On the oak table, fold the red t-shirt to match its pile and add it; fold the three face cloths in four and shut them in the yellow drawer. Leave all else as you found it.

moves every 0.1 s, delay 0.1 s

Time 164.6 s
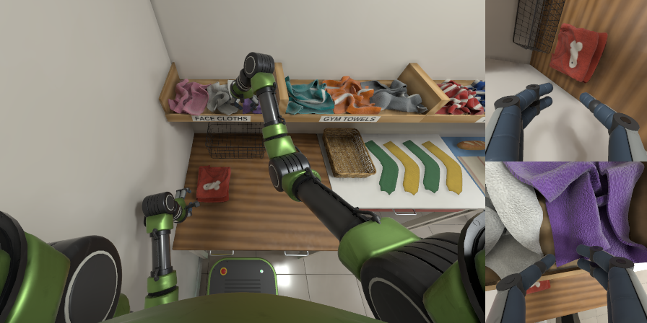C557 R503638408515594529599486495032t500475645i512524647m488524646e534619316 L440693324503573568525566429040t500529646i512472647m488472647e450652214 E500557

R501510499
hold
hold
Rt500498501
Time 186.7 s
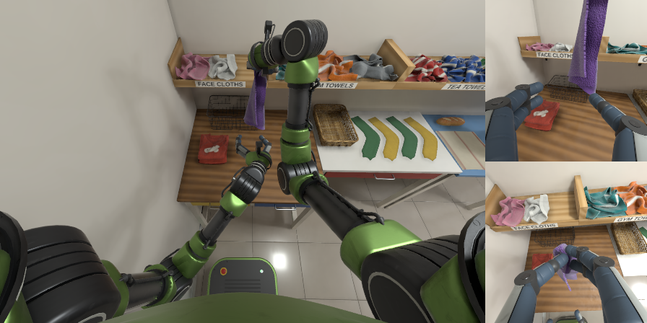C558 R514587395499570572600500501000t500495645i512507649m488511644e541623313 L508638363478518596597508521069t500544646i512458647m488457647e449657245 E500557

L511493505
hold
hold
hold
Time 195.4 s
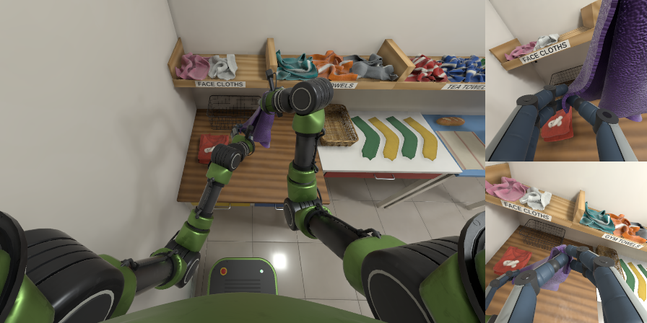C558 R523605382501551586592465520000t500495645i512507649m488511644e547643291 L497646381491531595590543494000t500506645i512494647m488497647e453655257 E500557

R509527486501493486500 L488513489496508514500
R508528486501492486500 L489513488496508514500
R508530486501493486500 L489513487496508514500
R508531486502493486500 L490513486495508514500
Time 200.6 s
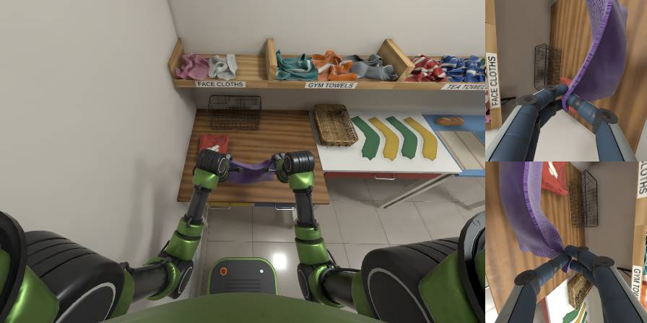C558 R535671358485562577501422562000t500495645i512507649m488511644e555657247 L483671358515561578500578438000t500505645i512495647m488497647e449656250 E500557

R501503496 L499503496
R502506493 L498507492499500501500
R503512489499499500500 L497512488
R504516486 L496515487498500500500
R504519486498500500500 L496519486498500500500
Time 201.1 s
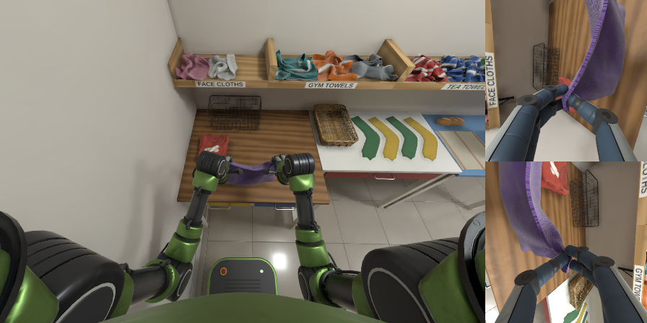C558 R536673356485562577501422563000t500495645i512507649m488511644e555657245 L483673356515562577499578437000t500505645i512495647m488497647e448656248 E500557

R504522487498500500500 L496522487498500500500
R504523490497500500500 L496523490498500500500
R504524492 L497524493497500500500
R503524496497500500500 L498524497
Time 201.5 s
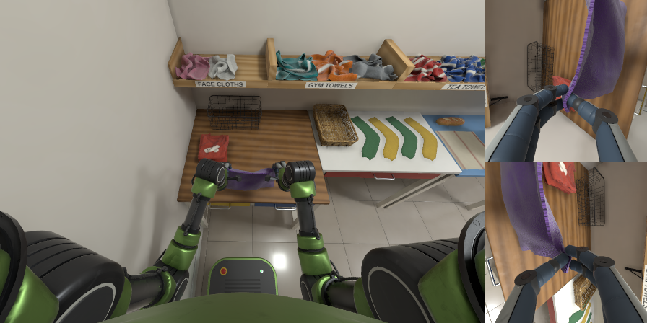C558 R537680352485564575500424565000t500495645i512507649m488511644e556657240 L481681352515564575499576435000t500505645i512495647m488497647e446657243 E500557

R502524500 L499524500497500500500
R501525505497500500500 L500525504
R501525508497500500500 L500525508497501500500
R500524512497500500500 L500524512497501500500
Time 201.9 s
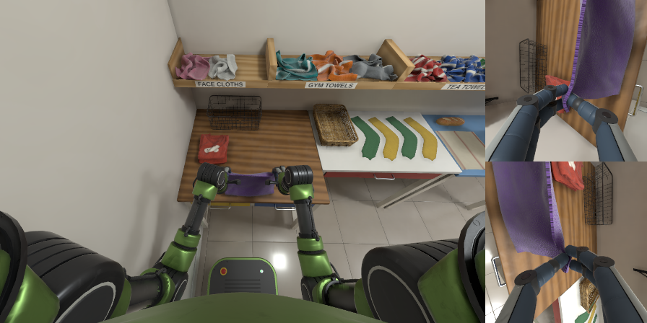C558 R538689352485566573500426567000t500495645i512507649m488511644e556657239 L481689352515566573500574433000t500505645i512495647m488497647e446657243 E500557

R500523513497500500500 L500523514497500500500
R500521514 L500521515
R501519516498500500500 L500520515498500500500
R501518517 L500517516498500500500
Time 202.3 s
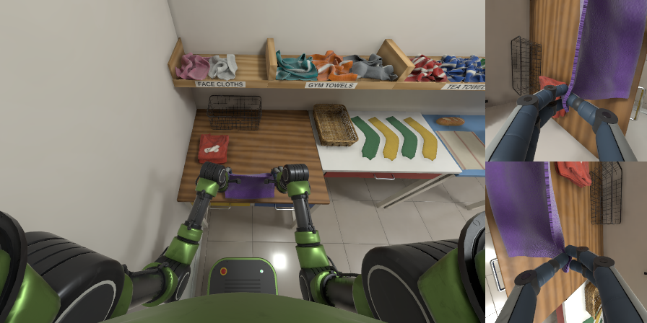C558 R538698357485569571501428570000t500495645i512507649m488511644e556657244 L481698357515569571499572431000t500505645i512495647m488497647e447657247 E500557

R500516519498500499500 L500517518
R500516520 L500516520498500500500
R500515521498500500500 L500515522
R500515522 L500514523498500500500
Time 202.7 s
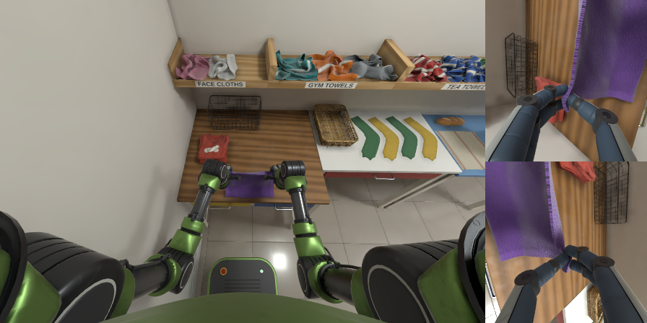C558 R538704364485570569500430571000t500495645i512507649m488511644e555656251 L481705363515570570500570429000t500505645i512495647m488497647e449656254 E500557

R501514523498500500500 L501513523
R501513523 L501513523498500501500
R501512523498500500500 L500513523
R500512522 L500513523498500500500
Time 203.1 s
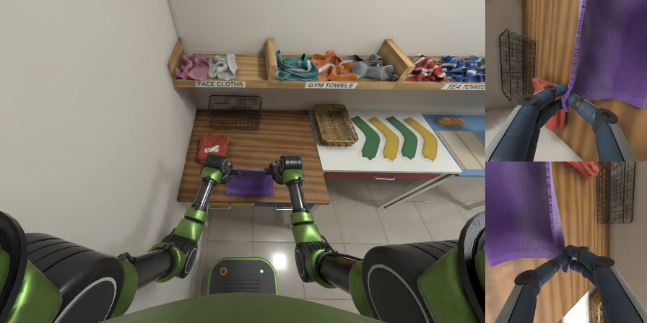C558 R538710372485572568500431573000t500495645i512507649m488511644e554655260 L481710372515572568499569428000t500505645i512495647m488497647e451654263 E500557

R500512523498500500500 L500512522498500500500
R500512523 L500511522498500500500
R500511523498500500500 L500511523498500500500
R500510523498500500500 L500510524
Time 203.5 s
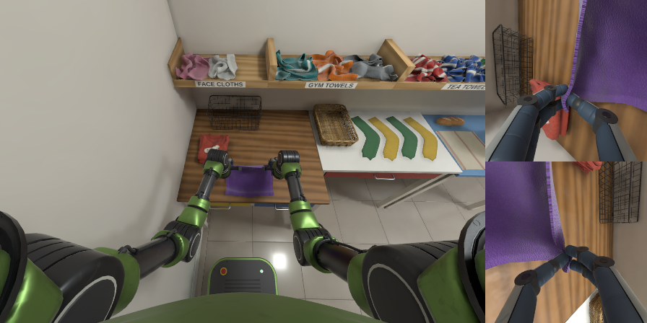C558 R538715380485573566500433574000t500495645i512507649m488511644e553653270 L481715380515573566499567426000t500505645i512495647m488497647e453651272 E500557

R500509523498500500500 L500510524498500500500
R500509522 L500509522
R500508520499500500500 L500507520498500500500
R500506516499500500500 L500505515
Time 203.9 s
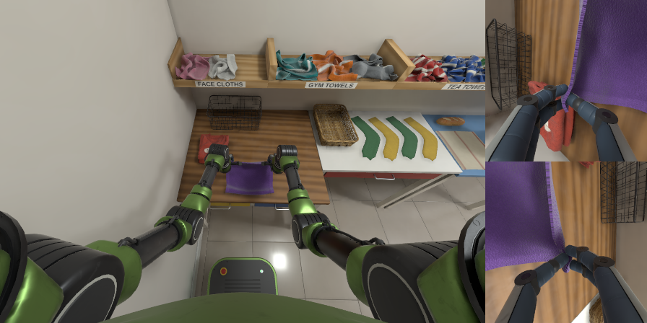C558 R538718388485575565500435576000t500495645i512507649m488511644e553649281 L481719389515575565499566425000t500504645i512495647m488497647e455646283 E500557

R500503512499500500500 L500503512
R500501506
hold
hold
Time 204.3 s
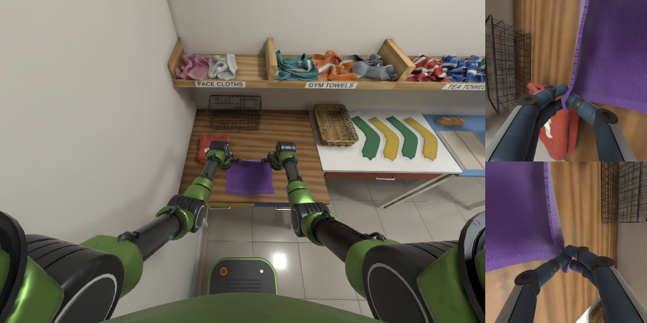C558 R538721393485576564500436577000t500495645i512507649m488511644e553645287 L481721393515575564499565424000t500504645i512495647m488497647e456642290 E500557

hold
R500499499
hold
R500499498 L500499498
R499499495 L499500495
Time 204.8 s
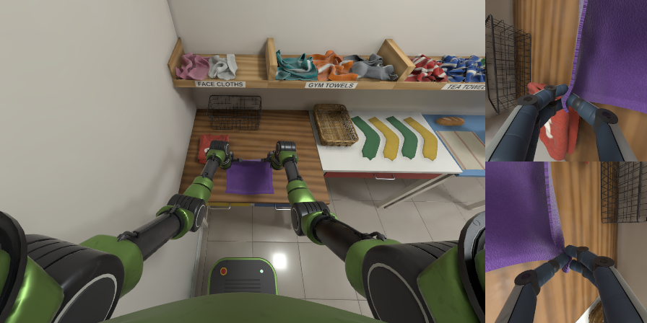C558 R538720394485576564500436576000t500495645i512507649m488511644e553645288 L481721394515575564499565424000t500504645i512495647m488497647e456642290 E500557

R499500490 L498500491
R498500485501500500500 L498500486
R497501481 L497500482501500500500
R497502478501500500500 L497502478
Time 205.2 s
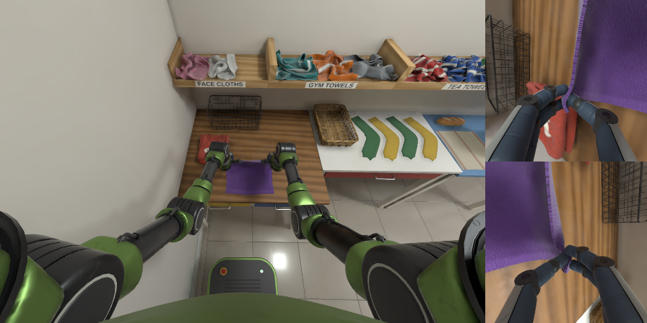C558 R538721391485575564500435576000t500495645i512507649m488511644e553647284 L481721391515576564499565424000t500504645i512495647m488497647e455644287 E500557

R497502477502500500500 L497503476502500500500
R497503477 L497504476
R497505477 L497505476
R497506478501500500500 L497506477501500500500
